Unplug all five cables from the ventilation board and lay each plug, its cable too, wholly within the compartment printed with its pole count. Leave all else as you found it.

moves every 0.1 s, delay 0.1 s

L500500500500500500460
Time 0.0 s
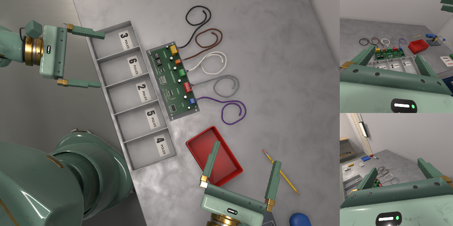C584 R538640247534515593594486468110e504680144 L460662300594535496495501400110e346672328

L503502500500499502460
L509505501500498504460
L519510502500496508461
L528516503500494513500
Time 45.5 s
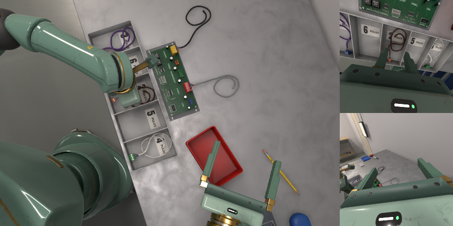C584 R538640247534515593594486468110e505680144 L478695288509599503532500405042e405654315

L555500508506500484500
L554501508506500483500
L552502509507499482500
L544507508506499485500
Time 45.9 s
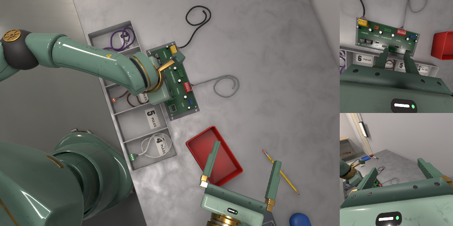C584 R538640247534515593594486468110e505680144 L501695292532594511532500405042e414658305

L533515506
L521518504502501496500
L511516502
L504511502
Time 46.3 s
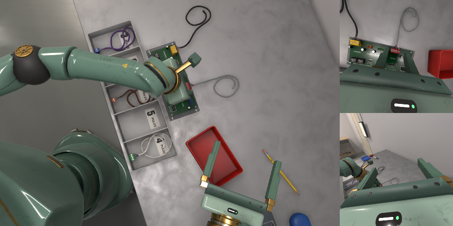C584 R538640247534515593594486468110e505680144 L514701294541590514532500405042e419659296

L501505501
hold
hold
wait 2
L500505499
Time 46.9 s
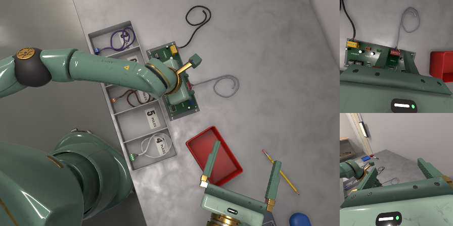C584 R538640247534515593594486468110e504680144 L515703294541590514532500405042e420660295

L500510499
L499512499
L499513500
L499511500
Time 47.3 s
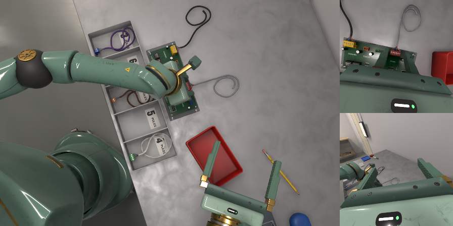C584 R538640247534515593594486468110e504680144 L515706294541590514532500405042e420662294

L500508499
L500505499
hold
hold
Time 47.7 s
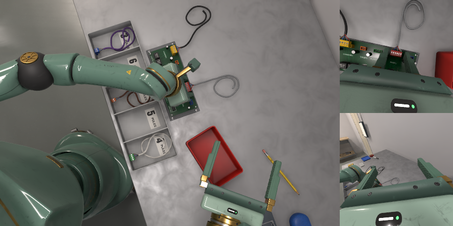C584 R538640247534515593594486468110e504680144 L515710294542590514532500405042e419664293

L499499501499499500460
L499499500499499500460
L499499500500500500471
hold
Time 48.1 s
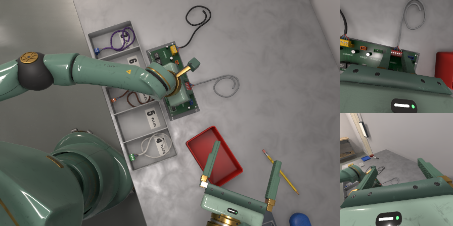C584 R538640247534515593594486468110e504680144 L515711294541590514533500405029e419664294

hold
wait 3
L501496496502500501500
L502493494503500501500
L499493500499500499500
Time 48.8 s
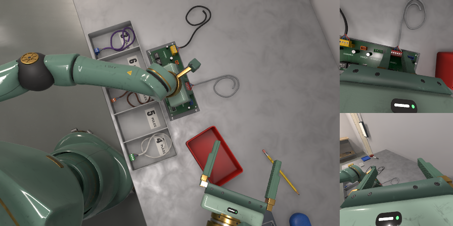C584 R538640247534515593594486468110e505680144 L515710294540590516533502406029e420663293

L497492505495500497500
L499492500500500499500
L501493495506500501500
L500493499501500499500
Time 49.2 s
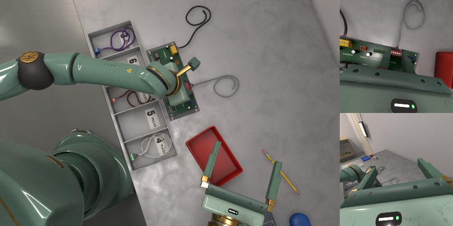C584 R538640247534515593594486468110e504680144 L515710294541590515533501405029e419664294

R499499499 L498493505494500497500
L499493500499500499500
L501493495508500502500
L500493499502500500500
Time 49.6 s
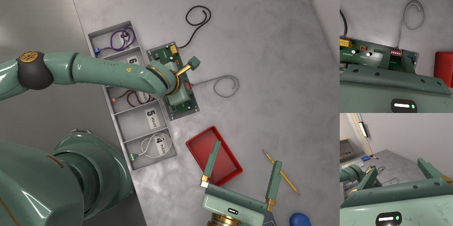C584 R538640247534515593594486468110e505680144 L515710294541590512532498405029e419664294

R499500499 L498493504492500496500
L499493501498500498500
L501493496509500502500
R499499499 L500493498503500500500
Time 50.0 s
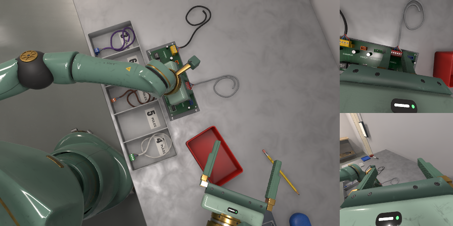C584 R538640247534515593594486468110e504680144 L515710294541590514533500405029e419663294

L498493503491500496500
L498494502494500497500
L500499499503500500500
L501500497505500501500
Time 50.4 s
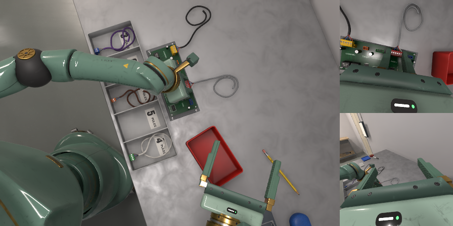C584 R538640247534515593594486468110e504680144 L515708294543590511532497405029e419663295

L500500499502500501500
hold
hold
hold
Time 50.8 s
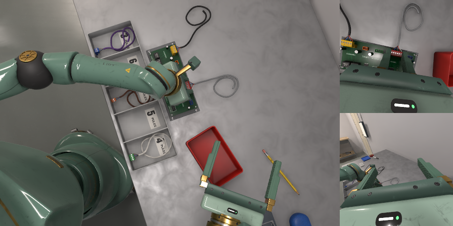C584 R538640247534515593594486468110e504680144 L515708294542590514532500405029e419663294

L499495499
R499499500 L499488500
L498478500
L498469499
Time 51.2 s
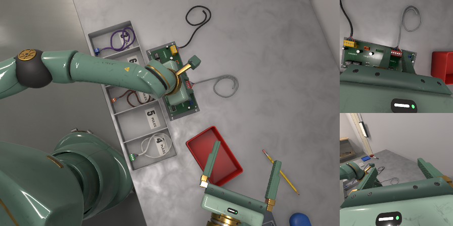C584 R538640247534515593594486468110e504680144 L515704294542590514532500405029e419662295

L498461499e502479507
L497455500
L495453500
L493453500
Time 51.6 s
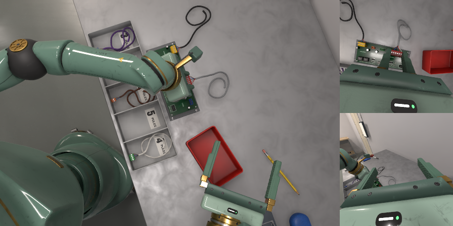C584 R538640247534515593594486468110e505680144 L513687294542590514532500405029e420654298

L485458503500501500500
L474465506500502500500
L464477511499504501500
L458489513499506501500
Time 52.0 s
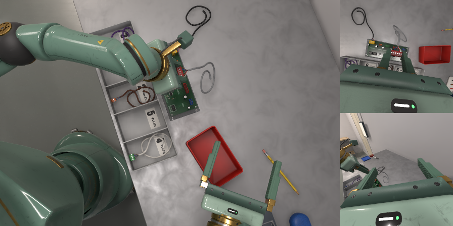C584 R538640247534515593594486468110e505680144 L505670295543589514530500405029e417647304

L455497513500506501500
L454501513500505501500
L454502513499505501500
L454502513499505501500
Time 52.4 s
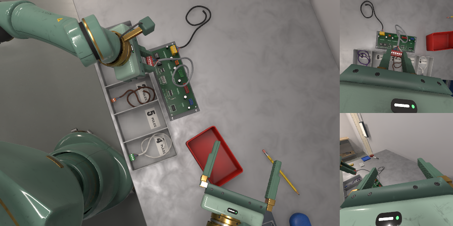C584 R538640247534515593594486468110e504680144 L488668301544589511523500403029e402650319

L454502513500505501500
L454502513500505501500
L454502513500506501500
L455502513499505501500
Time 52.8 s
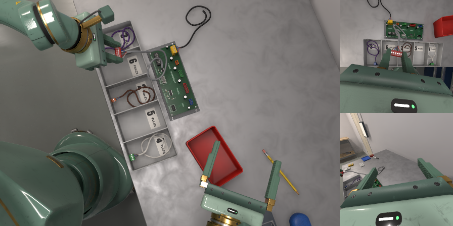C584 R538640247534515593594486468110e505680144 L466669308544589507515500401029e384653329

L460502512499504501500
L466502510500504501500
L476502506500503501500
L486501503500502501500
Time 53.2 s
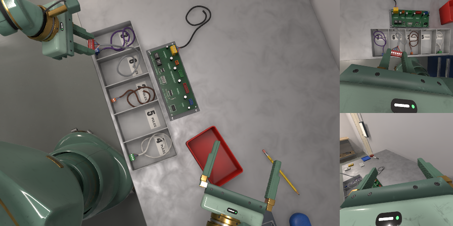C584 R538640247534515593594486468110e505680144 L450669313544589504508500400029e366655333

L494501502
L498500501
hold
hold
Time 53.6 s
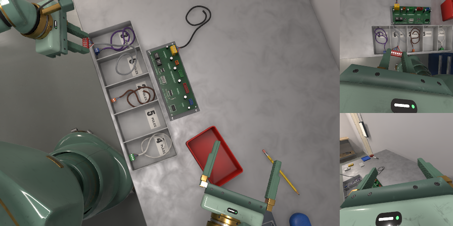C584 R538640247534515593594486468110e505680144 L447670313544590503507500400029e362655333

hold
hold
hold
hold
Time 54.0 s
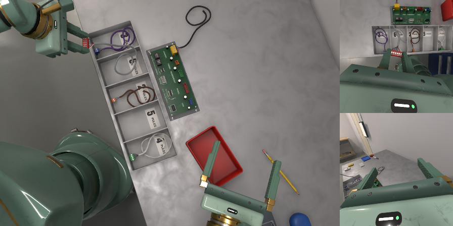C584 R538640247534515593594486468110e505680144 L447670313544590503507500400029e362655333

hold
hold
hold
hold
